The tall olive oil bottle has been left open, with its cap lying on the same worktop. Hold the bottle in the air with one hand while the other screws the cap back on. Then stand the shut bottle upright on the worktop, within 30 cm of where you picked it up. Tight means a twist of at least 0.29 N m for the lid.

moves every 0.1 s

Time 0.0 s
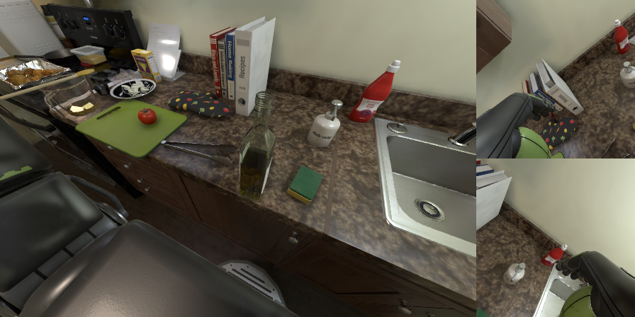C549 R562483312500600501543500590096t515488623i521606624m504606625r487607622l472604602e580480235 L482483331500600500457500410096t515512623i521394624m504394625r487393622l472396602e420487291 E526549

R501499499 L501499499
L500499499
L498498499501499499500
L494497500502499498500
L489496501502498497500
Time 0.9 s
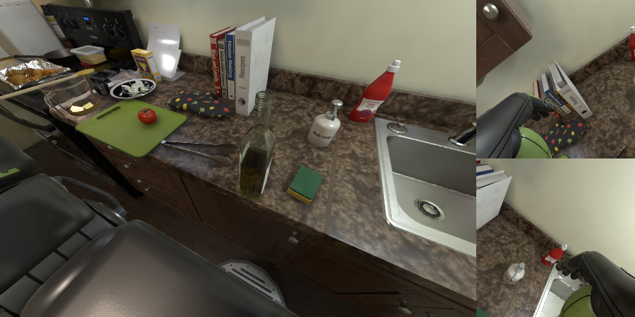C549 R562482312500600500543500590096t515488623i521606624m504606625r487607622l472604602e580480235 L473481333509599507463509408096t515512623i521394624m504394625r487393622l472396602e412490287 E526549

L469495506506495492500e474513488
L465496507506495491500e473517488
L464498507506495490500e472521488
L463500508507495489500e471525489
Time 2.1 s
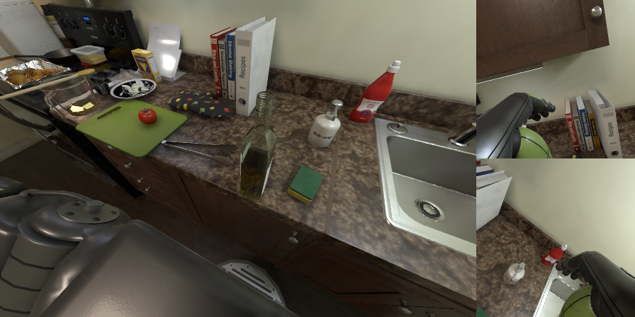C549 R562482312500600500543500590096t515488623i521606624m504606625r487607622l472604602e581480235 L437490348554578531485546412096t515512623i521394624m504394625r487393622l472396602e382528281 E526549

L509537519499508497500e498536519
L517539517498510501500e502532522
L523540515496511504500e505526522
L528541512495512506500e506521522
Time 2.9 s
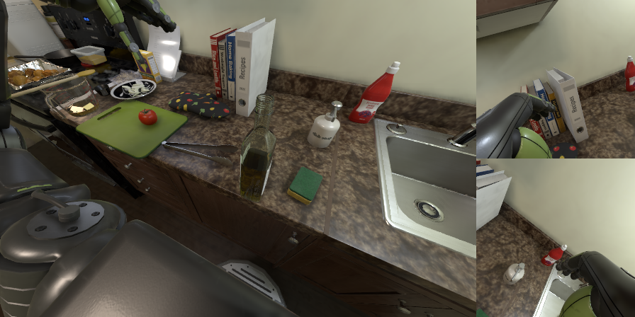C549 R563483312500600501543500590096t515488623i521606624m504606625r487607622l472604602e581480235 L458524357552585506452535419096t515512623i521394624m504394625r487393622l472396602e387549299 E526549

Re498502501 L544527494500517511500e517503525
Re499500501 L543525492500516512500e517498523
L538522490501515512500e516497518
L535519488502514511500e516495517
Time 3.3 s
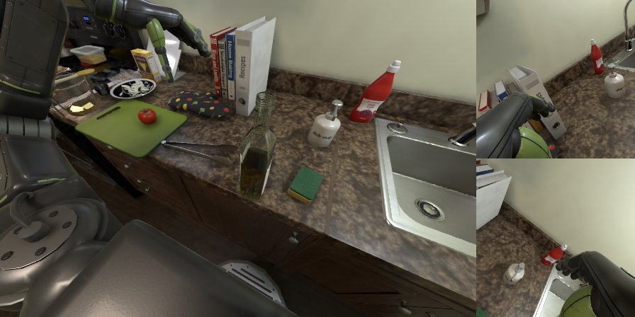C549 R562483312500600500543500590096t515488623i521606624m504606625r487607622l472604602e581480235 L475535353536593496429525434096t515512623i521394624m504394625r487393622l472396602e395549309 E526549

L532517487503513511500e515494515
L528516487503513511500e514492513
L524514487503512510500e514490512
R500499498 L520511488503510509500e512491510
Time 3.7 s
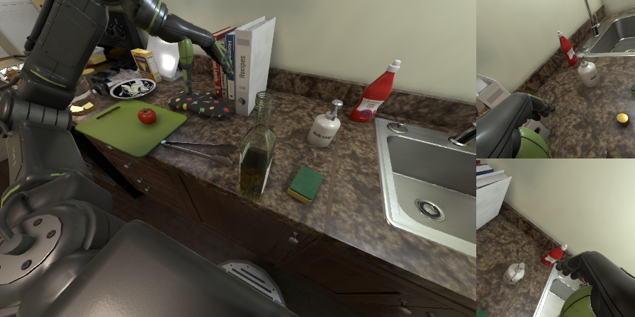C549 R562483312500600500543500590096t515488623i521606624m504606625r487607622l472604602e580480235 L485542349521598495415515449096t515512623i521394624m504394625r487393622l472396602e401545316 E526549

L518510488504509509500e512489509
L515509490503508508500e510490507
L512507491503507507500e509492506
L509505492502505506500e506493504
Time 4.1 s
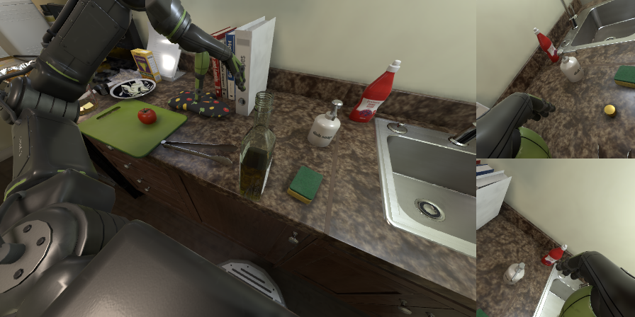C549 R562483312500600500543500590096t515488623i521606624m504606625r487607622l472604602e580480235 L491547345507600497408506461096t515512623i521394624m504394625r487393622l472396602e405541319 E526549

L506504494502504505500e505494503
L505503495502503504500e503496502
L503501496501502502500
hold
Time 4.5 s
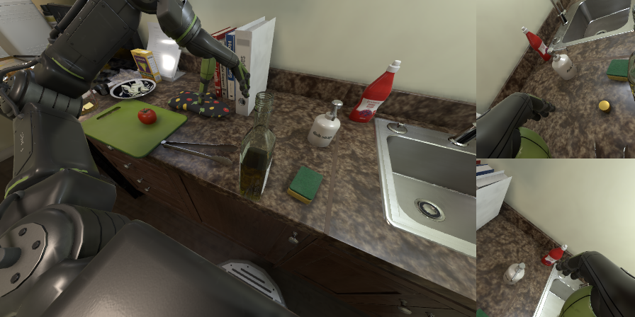C549 R562483312500600500543500590096t515488623i521606624m504606625r487607622l472604602e580480235 L493549343500600500406500467096t515512623i521394624m504394625r487393622l472396602e407539320 E526549

L501499498
hold
hold
hold
hold
hold
L501498498
hold
L501498498
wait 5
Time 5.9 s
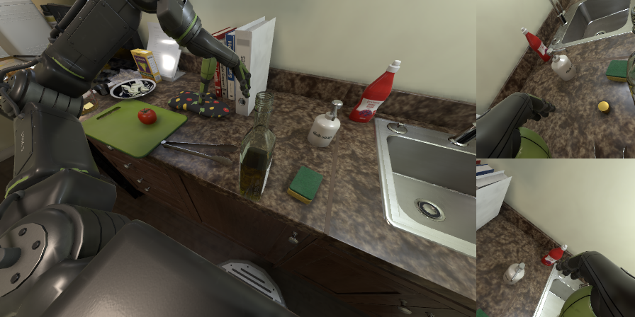C549 R562483312500600500543500590096t515488623i521606624m504606625r487607622l472604602e580480235 L494549343500600500406500467096t515512623i521394624m504394625r487393622l472396602e407539320 E526549

R500504497501499503500t500503501i500499501m500499500r500495500l500497502 L504501498500503500500t500489501i500511501m500512500r500512500l500509504
R499510495502498507500t500514503i500493502m500496500 L508504498500507500500
R499518494504498511500t500504501i500498501m500498500 L514508499500512500500t500487501i500513500m500512500r500511500l500506503
R498524493505497514500t500515503i500491503m500493501 L518511499501515500500t500488500i500511500m500512500r500512500l501508503
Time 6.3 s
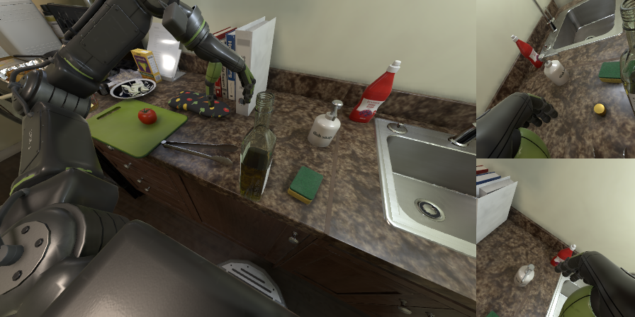C549 R561489311488599504541501591091t515496625i521602626m504603625r488602622l472601604e588482232 L498552343500600500402500479075t515499625i521409625m504408625r488407622l472404606e410540322 E526549

R497527492505496516500t500496499i500500499m500498500 L521513499501517501500t500491500i500506500m500508500r500507500l501510503
R496528491505496517500t500495499i500501500 L521513499500518501500t500498500i500501500m500501500r500506500
R495530492506496518500t500492498e537523481 L521514499500519500500t500497500i500504500m500504500r500504500l500505501
R495530492506496518500e535526481 L521514498500519499500t500499500i500501500m500501500r500504500
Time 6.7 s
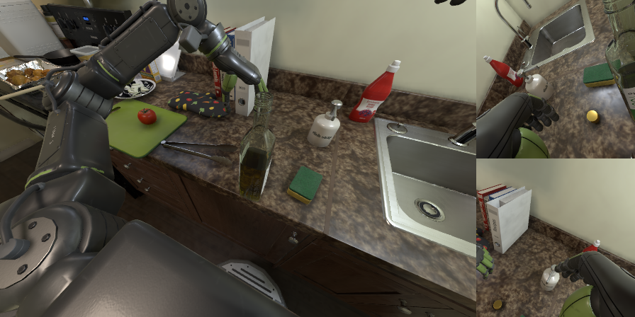C549 R557502308462592510535504594093t515493625i521601626m504601625r487602622l472601604e604491225 L507558343500600500400500507062t515492625i521415625m504415625r488415622l473415609e417542327 E526549

R496530491505496518500e533529483 L520515497500518500500
R495531491505495518500e531532485 L520516497500518500500i500501500m500501500
R495532492506496518500e529533485 L520517496501519500500t500499500
R495531493506496517500e525533485 L519518495501519500500t500497500i500503500m500503500
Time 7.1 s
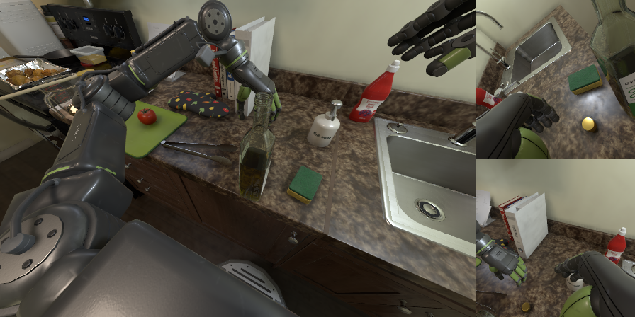C549 R554515305438578514527505596094t515492624i521601626m504602625r487602622l472601604e617504218 L515566341500600500406500534060t515491625i521416625m504416625r488417622l473415609e426546332 E526549

R495532493505496517500 L517521493500519500500t500498500i500501500m500501500
R494533493505496517500 L515524491500518500500t499500500
R492534493505496518500 L512526487500517500500t500498500i500501500m500501500
R491536494505495518500 L508528484500515500500t500499500
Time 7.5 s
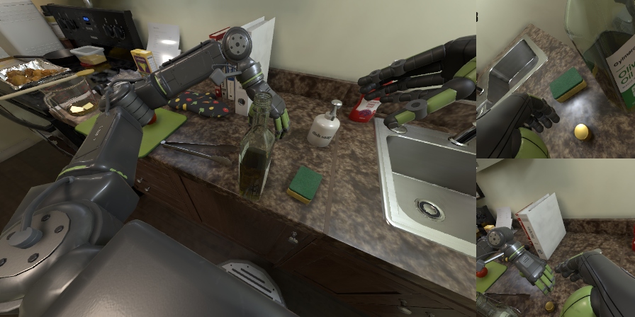C549 R550529302419557514520504598094t515492624i521601626m504602625r487602622l472601604e626519212 L521577337500600500418500558057t515489625i521417625m504417625r488417622l473415609e434551335 E526549

R489539496506495517500 L503524485500511500500t500498500
R486541497506496517500e509528494 L501517489500507500500t500500499e501505501
R483541499505497515500 L500508494500504500500t500501500
R483539500504497513500 Lt500501500
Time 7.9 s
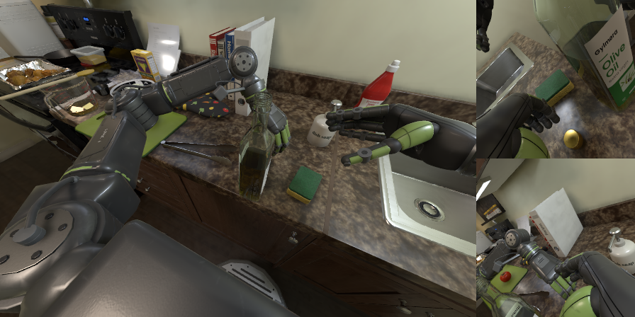C549 R544546301407535512513501599094t515492624i521601626m504602625r487602622l472601604e630532210 L522583333500600500424500565056t515489624i521418625m504418625r488417622l473415609e436554335 E526549

R486530501503497509500
R490520501502499506500
R494510500 L499499500
hold
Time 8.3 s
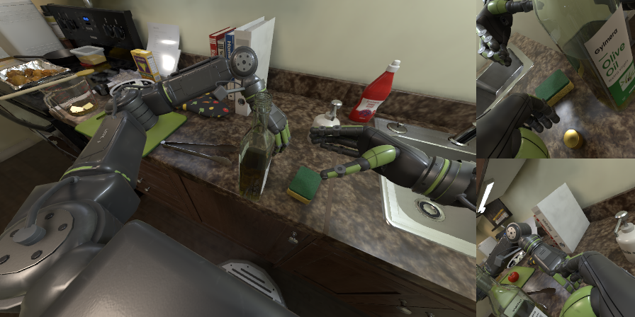C549 R540553301405527512512500599094t515492624i521601626m504602625r487602622l472601604e631536213 L522583334500600500424500565057t515489624i521418625m504418625r488417622l473415609e436554335 E526549

hold
hold
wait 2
R499498499
L498499500
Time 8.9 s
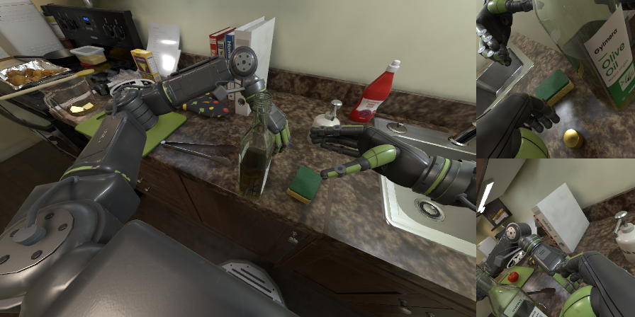C549 R540553301405528512512500599094t515492624i521601626m504602625r487602622l472601604e631536213 L522583334500600500424500565057t515489624i521418625m504418625r488417622l473415609e436554335 E526549

hold
hold
hold
L502505496t500497500i500501500m500501500r500502500l500502500
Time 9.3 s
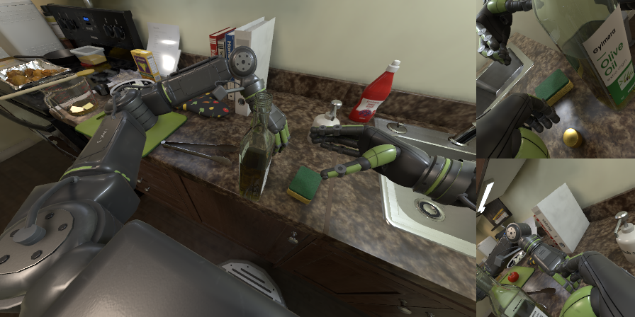C549 R540553301405528512512500599094t515492624i521601626m504602625r487602622l472601604e631535213 L522583334500600500424500565057t515489624i521418625m504418625r488417622l473415609e435554335 E526549

L505510493
L505514492i500501500
L505516493t500498500i500501500m500501500r500501500
L503518495t499500500i500501500
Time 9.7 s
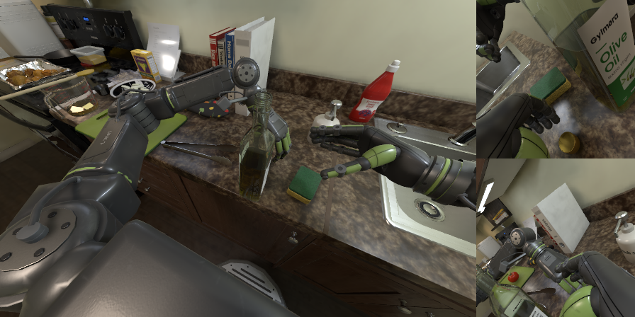C549 R540553301405528512512500599094t515492624i521601626m504602625r487602622l472601604e631536213 L524588332500600500424500565053t515487624i521419625m504418626r488419622l473417609e436557335 E526549

L501517497t500501500
L500515499t500501500
L499511499
L499506499
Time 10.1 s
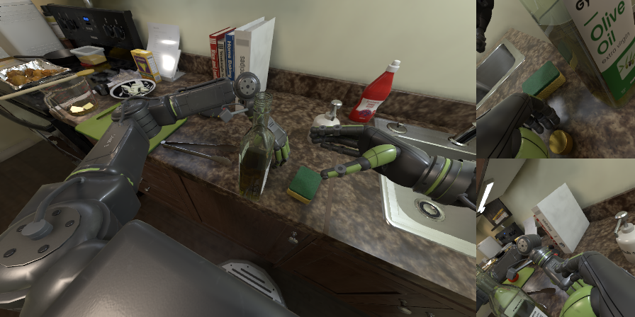C549 R540553301405528512512500599094t515492624i521601626m504602625r487602622l472601604e631535213 L524596331500600500424500565053t515487624i521419625m504419626r488419622l473417609e436561334 E526549

hold
hold
Lt500494500i500506500m500506500r500506500l500505500
Lt500488500i500512500m500512500r500512500l500511500
Lt500488500i500512500m500512500r500512500l500511500
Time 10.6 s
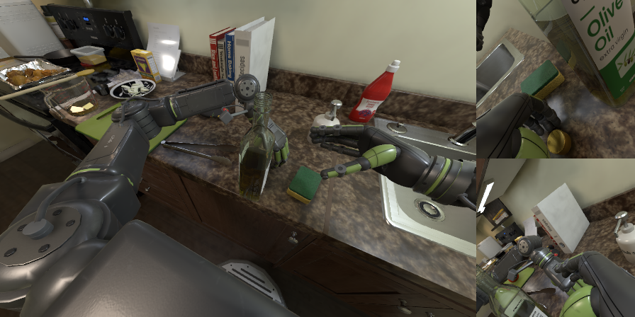C549 R540553301405528512512500599094t515492624i521601626m504602625r487602622l472601604e631536213 L524596331500600500424500565041t515481624i521425626m504425625r488425622l473423610e436561334 E526549

Lt500489500i500513500m500512500r500512500l500511500
Lt500492500i500506500m500505500r500505500l500504500
Lt500501500i500503500m500501500r500505500l500506500
Lt501499499i500502499m500500499r500504500l500505500
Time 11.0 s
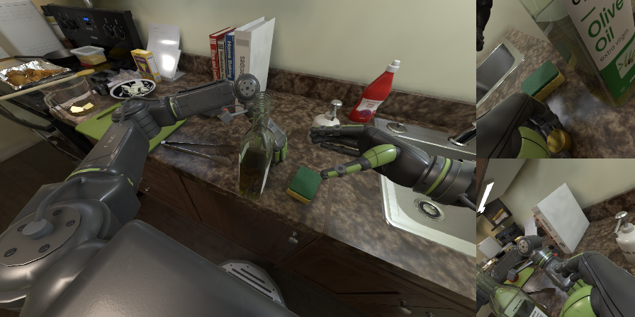C549 R540553301405528512512500599094t515492624i521601626m504602625r487602622l472601604e631536213 L524596331500600500424500565028t515475625i521432626m504433626r488436622l472433610e436561335 E526549

hold
Lt500497499
hold
hold
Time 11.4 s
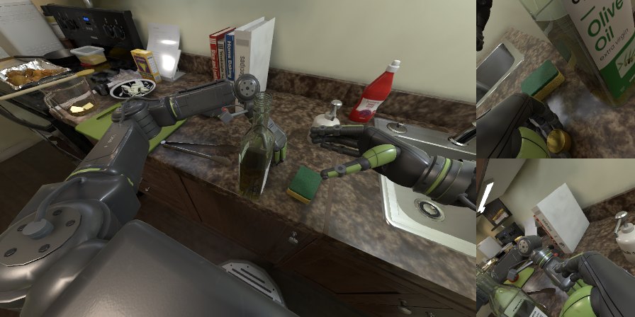C549 R540553301405528512512500599094t515492624i521601626m504602625r487602622l472601604e631536213 L524596331500600500424500565028t515476624i521432626m504433625r488439622l472437610e436561334 E526549

hold
hold
hold
L499490499
L499480499
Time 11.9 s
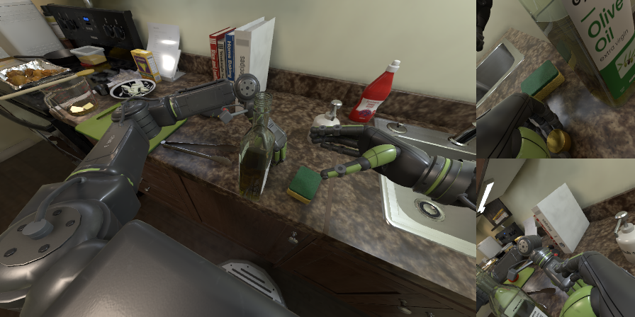C549 R540553301405528512512500599094t515492624i521601626m504602625r487602622l472601604e631536213 L524595331500600500424500565028t515476624i521432626m504433625r488439622l472437610e436560334 E526549

L499468500501499499500e501483502
L498460501500497500500
L496454502500494500500
L495451504500492500500
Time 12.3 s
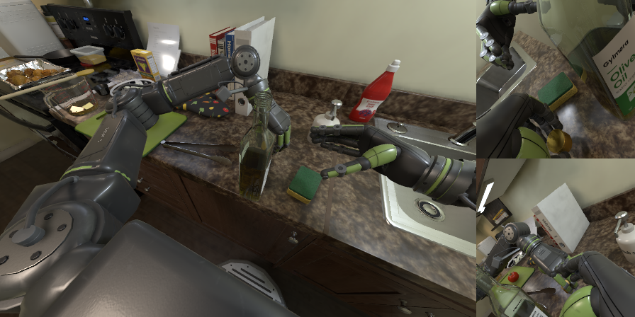C549 R540553301405528512512500599094t515492624i521601626m504602625r487602622l472601604e631535213 L524579331500600500421500562028t515476624i521432626m504433625r488439622l472437610e436552335 E526549

L493450506500489500500
L492449508500487500500e496474498
L491449508500486500500e496473497
L491449508500486500500e497473496
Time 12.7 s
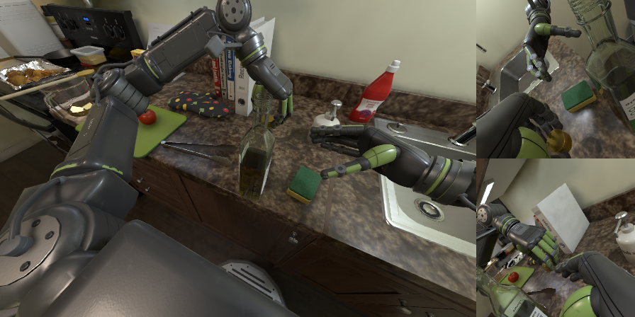C549 R540553301405528512512500599094t515492624i521601626m504602625r487602622l472601604e631536213 L521558335500600501411500546028t515476624i521432626m504433625r488439622l472437610e435542334 E526549

L491449508500486500500e500475496
L491449508500485500500e501474495
L491449507500485500500e502473494
L490450506500485500500e503472493
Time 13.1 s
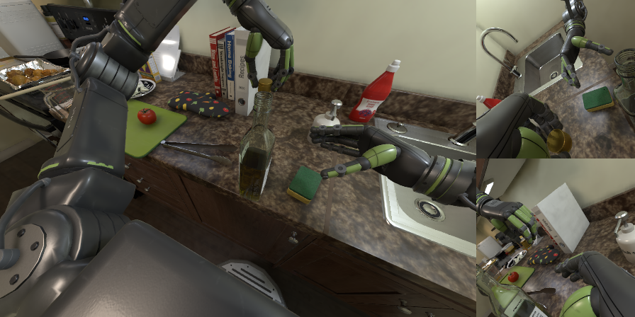C549 R540553301405528512512500599094t515492624i521601626m504602625r487602622l472601604e631535213 L517539339500600501404499528028t515476624i521432626m504433625r488439622l472437610e435530332 E526549

L490452504500483500500e500473491
R499499499 L490456502500482500500e501475491
L490462500500482500500e500478491
R498499500 L490466498500483500500e498479490
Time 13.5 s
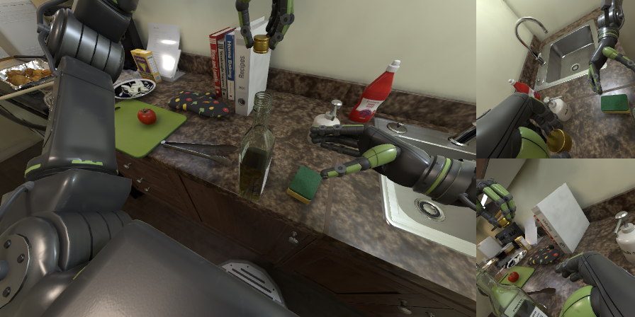C549 R540553301405528512512500599094t515492624i521601626m504602625r487602622l472601604e631535213 L513517341500600500400500499028t515476624i521432626m504433625r488439622l472437610e435519328 E526549

R492500501500499500500 L490471497500483500500e497480490
R483500501500499501500 L491474495500482500500
R476500502500499502500e479441524 L492478495500482500500
R475500503 L491481495500482500500
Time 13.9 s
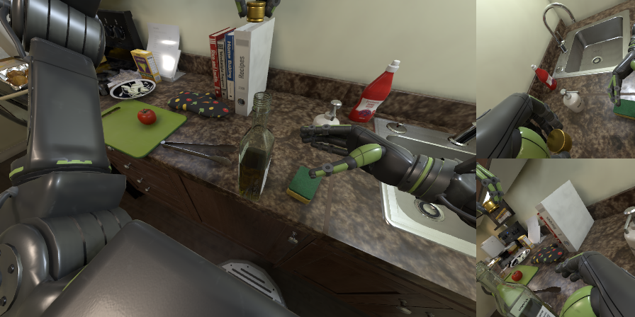C549 R536553302404526510511500599094t515492624i521601626m504602625r487602622l472601604e626520220 L510508339500600500403500476028t515476624i521432626m504433625r488439622l472437610e434511324 E526549

R479502504500500501500 L494489495500484500500
R486501502 L498495495500487500500
R493500500 L501500497500490500500t501498500m500501500
L502502498501493500500
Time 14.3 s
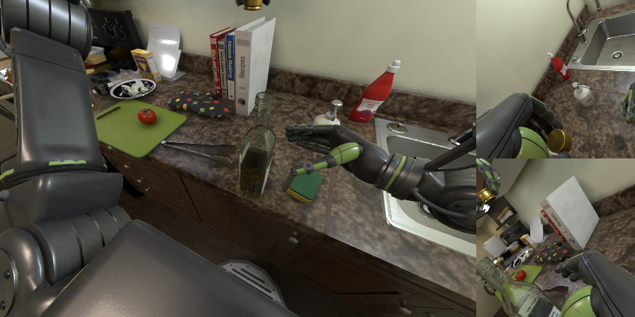C549 R529554303404525511511500599094t515492624i521601626m504602625r487602622l472601604e620510227 L508504338500600500411500454028t515476624i521432626m504433625r488439622l472437610e433509322 E526549

L501502497
L499500498500499500500
hold
hold
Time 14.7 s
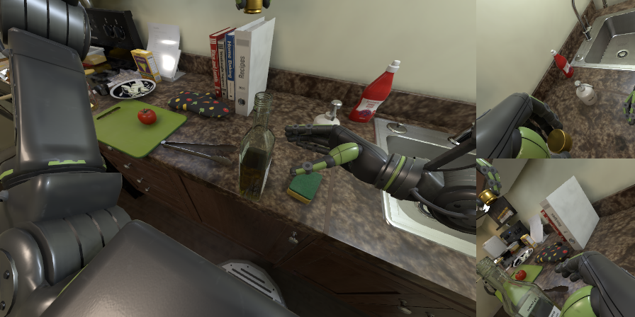C549 R528554303404525511511500599094t515492624i521601626m504602625r487602622l472601604e620510227 L508505338500600500413500451028t515476625i521432626m504434625r488439622l472437610e432509322 E526549

E499498
E492485
E481466
E474453
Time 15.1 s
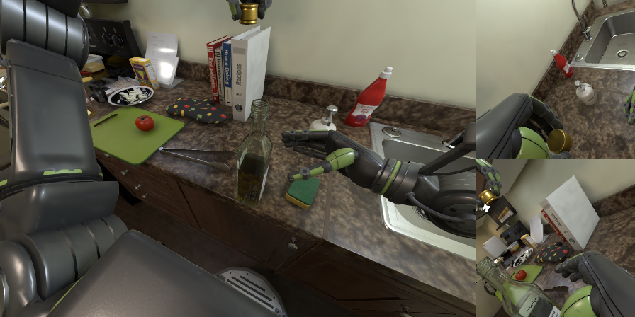C546 R526555303404525508508500600094t515492624i521601626m504602625r487602622l472601604e620511230 L505506337500600500414500449028t515476625i521432626m504434625r488439622l472437610e430510319 E524546

E478459
hold
hold
hold
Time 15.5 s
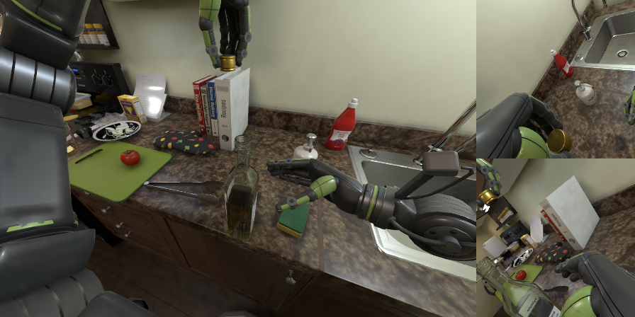C538 R521558303403525501501500600094t515492624i521601626m504602625r487602622l472601604e620514237 L497509336500600500418500442028t515476625i521432626m504434625r488439622l472437610e423513312 E520538

hold
hold
hold
R491501500501500501500e494497510
R481503500e487494521 L500499499500498500500
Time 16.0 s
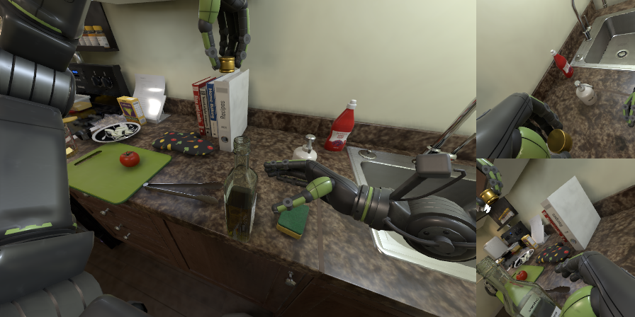C538 R519558303403525501501500600094t515492624i521601626m504602625r487602622l472601604e618514239 L497509336500600500418500442028t515476625i521432626m504434625r488439622l472437610e423513312 E520538

R473504501500500501500e482493528 L500499499500489500500
R469504501500500502500e477491532 L500499499500478500500
R468505500500500502500e472489533 L501499498500469500500
R470504500 L502498498500463500500e507479487
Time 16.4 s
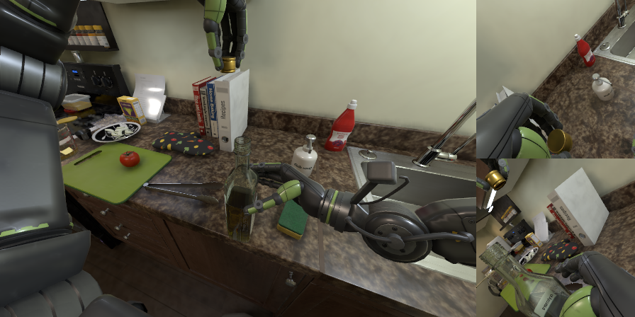C538 R506561304403523501501500600094t515492624i521601626m504602625r487602622l472601604e609510252 L497509336500600500444500417028t515476625i521432626m504434625r488439622l472437610e424509309 E520538

R475502500500500501500 L502498498500461501500e509473481
R480500499t500505500i500499499m500495500r500495500l500496502 L502498498500462501500e512469476
R484499498 L502498498500461500500e517470476
R487498498t500505500i500500499m500495500r500495500 L502498498500461500500e522473478
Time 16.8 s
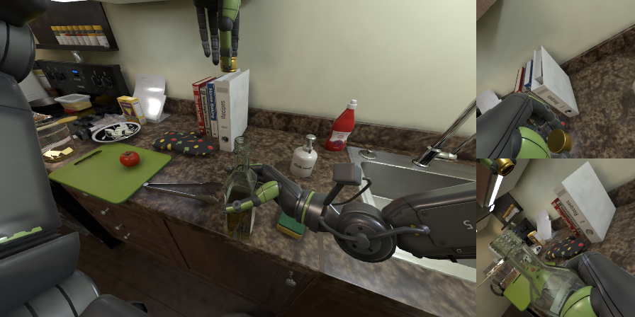C538 R497561305403523501501500600084t515497624i521596627m504597625r488597622l472598606e599506260 L498509336500600500500500400028t515476625i521432626m504434625r488439622l472437610e429497300 E520538

R492499499t500505500m500495500r500495500l501498501 L502498499500461500500e527475480
Rt500505500i500507498m500495500r500495500l501498501 L502499499500463500500e530478480
Rt500499500i500508498m500495500r500495500l500497501 L502499499500467500500e529481479
Rm500495500r500495500l500496502 L501498498500473500500
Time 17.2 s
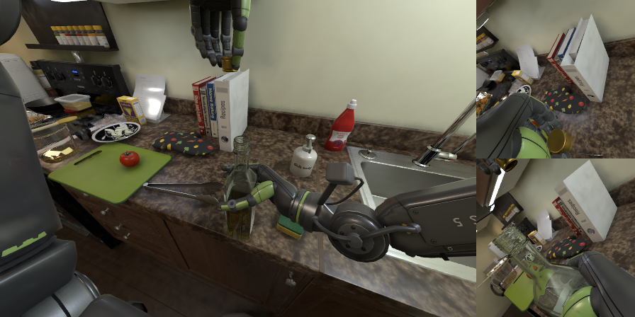C538 R496561305403523501501500600081t515500624i521601626m504591625r488591622l472594607e596505261 L498509336500600500550500413028t515476625i521432626m504434625r488439622l472437610e441487291 E520538

Rm500495500r500495500l500498501 L500498498500484500500e516493493
Rm500495500r500495500l500490502 Lt499498500
Rm500495500r500495500l500493502
Rm500495500r500495500l500494501 L499499499500500500500
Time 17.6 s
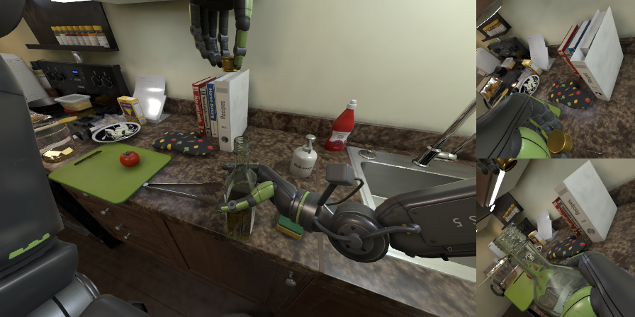C538 R496561305403523501501500600081t515498624i521604625m504585625r488584622l472586610e596505261 L498509336500600500558500418028t515476625i521433626m504434625r488439622l472437610e445486290 E520538

Rm500495500r500495500l500496500
Rm500495500r500495500
R500499499m500495500r500495500l500497499
Rm500495500r500495500l500502500
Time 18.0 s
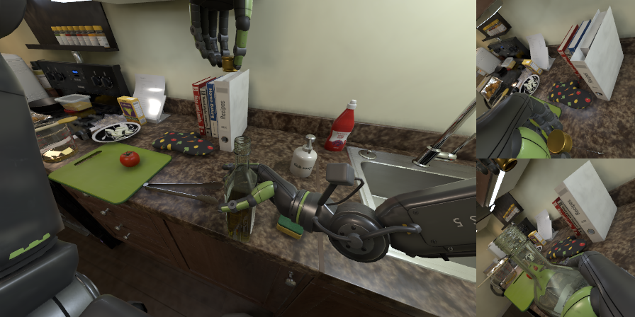C538 R496561305403523501501500600078t515498624i521604625m504578625r488578622l472582609e596505261 L498509336500600500558500419028t514476625i521433626m504434625r488439622l472437610e445486290 E520538

Rm500495500r500495500
Rm500495500r500495500
Rm500495500r500495500
Rm500495500r500498500
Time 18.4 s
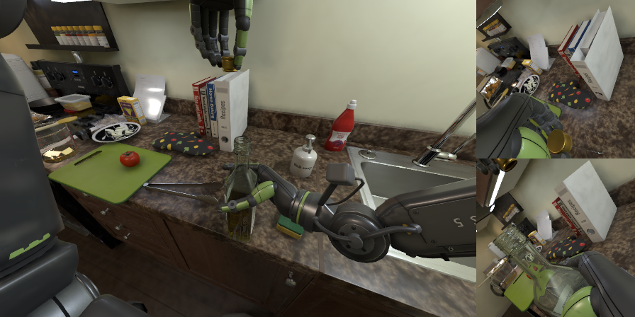C538 R496561305403523501501500600075t515498624i521604625m504572625r488573622l472585609e596505261 L498509336500600500558500419028t514476625i521433626m504434625r488439622l472437610e445486290 E520538

Rm500495500r500501500l500501500
Rm500495500r500501500
Rm500495500
Rm500495500
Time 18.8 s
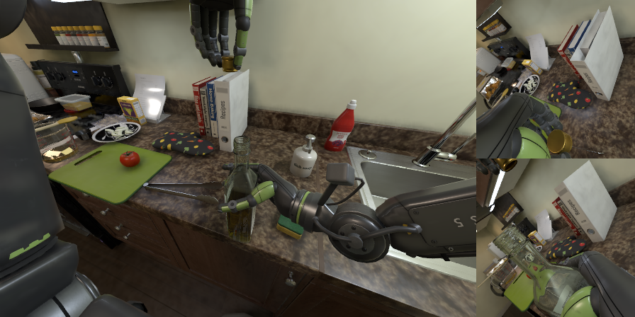C538 R496561305403523501501500600072t515498624i521604625m504565625r488574622l472586609e596505261 L498509336500600500558500419028t514476625i521433626m504434625r488439622l472437610e445486290 E520538

Rm500495500l500501500
R499498499m500495500 Lt501497499
R499492499t500513501i500494502m500497499r500505500
R500485499t501528500i500487503m500495497l500499500
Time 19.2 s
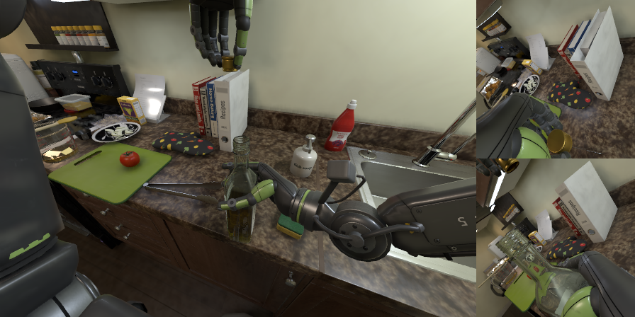C538 R496560305403523501501500600067t515500625i521602625m504563626r488575622l472587609e596505260 L498509336500600500558500419028t515476624i521433626m504434625r488439622l472437610e445486290 E520538

R501478502500501500500t502537497i499482503m500492495
R501474506500503500500t502525497m500490495r500500499l500499500
R503479515500508500500t502521494i500482497m501479494r500495499l500499500
R504488524500512500500t500513495i500485497m501482497
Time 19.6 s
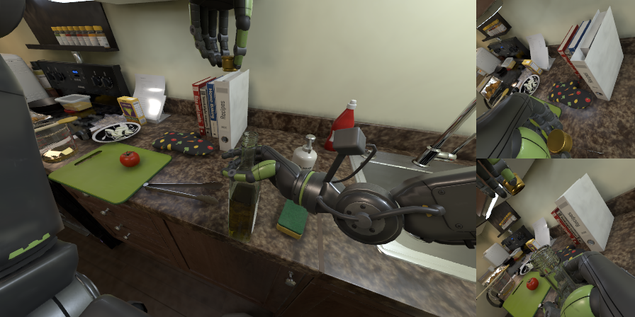C538 R497551310403522509509500600010t517537621i520576627m504547620r488576621l472585609e595499254 L498508336500600500558500419028t515476624i521433626m504434625r488439622l472437610e445486290 E520538

R504494530500515500500t501514494i500488496m501489500r500496500l500499500
R505497533500517500500t500509497i500492497m500496501e473488505 L500500500
R505498532500516500500t499501501i500497499m500503502r500498500e480496510 L504501497
R504498529500515501500t498495503m500505502e487503512 L509502494
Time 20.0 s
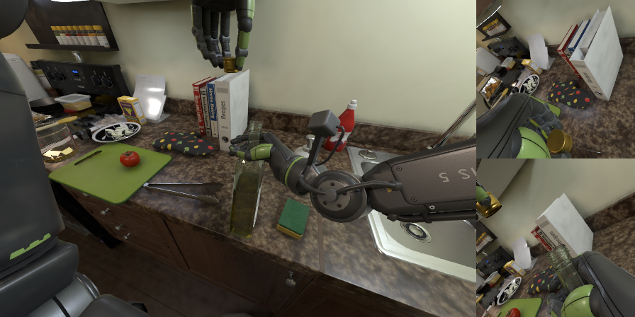C538 R500550323407523529530500595000t518545618i520567623m505542622r488573621l472584609e585494256 L499509336500600500558500419028t515476624i521433626m504434625r488439622l472437610e446486290 E520538

R504497523500513501500t499499501i500499500m500503501r500498500e491505512 L513503492
R503498517500510500500t500505498i500496499m500496499r500498500e494504510 L513503492
R501498509t500509497i500494499m500495499r500498500 L508501494
Rt500510496i500494499m501495498r500497500l500499500
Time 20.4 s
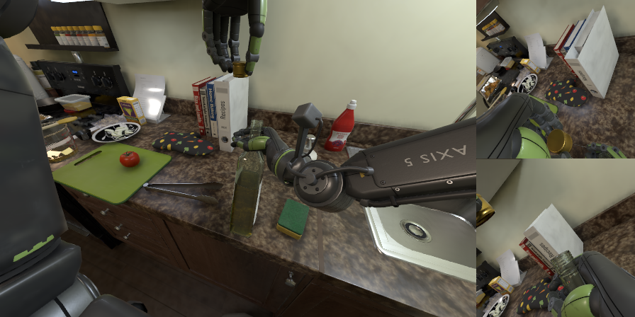C538 R501550332412522542543500590000t518550617i520563623m505541622r488570621l472584609e582496260 L503511334500600500558500419028t515476624i521433626m504434625r488439622l472437610e448485289 E520538

R500499499t500508496i500495499m501496498r500497500
Rt500504497i500498499r500497500
R500499499t499498501i500501500m499500500
Rt498490505i500504501m500504502
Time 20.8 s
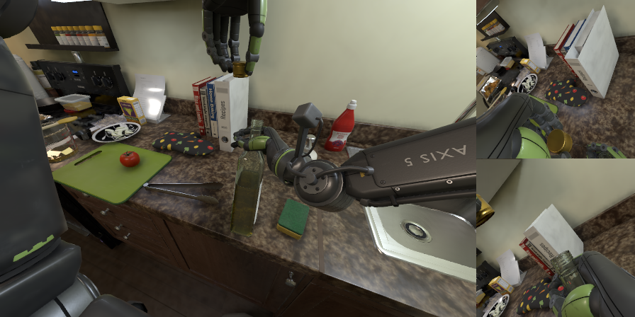C538 R501550332412522542543500590000t518551617i520563623m505539621r488567621l473583609e582496260 L503511334500600500558500419028t515476624i521433626m504434625r488439622l472437610e448485289 E520538

Rt498484507i501507502m499506504l500501500
Rt500499501i500499500m500501501r500499500l500500499
Ri500497499l500500499
Rt499497501i500501500m500501500l500499500
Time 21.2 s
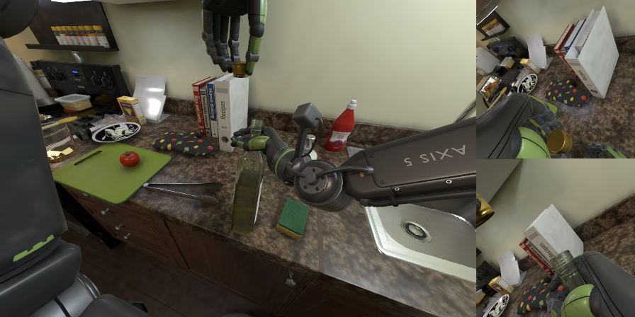C538 R501550332412522542543500590000t518546620i520564623m504542623r488566621l473583609e582496260 L503511334500600500558500419028t515476624i521433626m504434625r488439622l472437610e448485289 E520538

Rt499498501i500501501m500500499l500497501
Rt500510495i500495499m501497498r500498500
Rt501516492i500490497m501496498r500497499l500498500
Rt500506497i500497499m500498499r500498500l500501500
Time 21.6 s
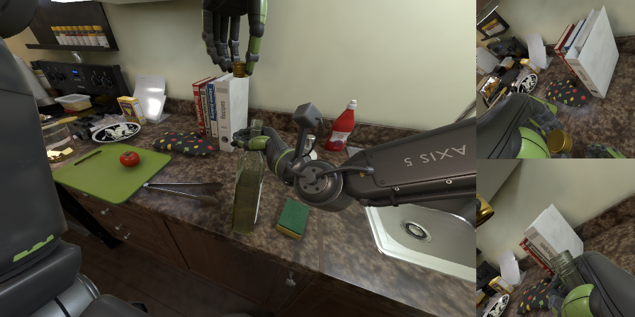C538 R501550332412523542543500590000t519551617i521561623m506542622r488563620l473580609e582496260 L503511334500600500558500419028t515476624i521433626m504434625r488439622l472437610e448485289 E520538

Rt498493503i500505501m499501501l500501500
Rt497485505i500509502m498503502r500501501
Rt497484505i500508502l500501500
hold
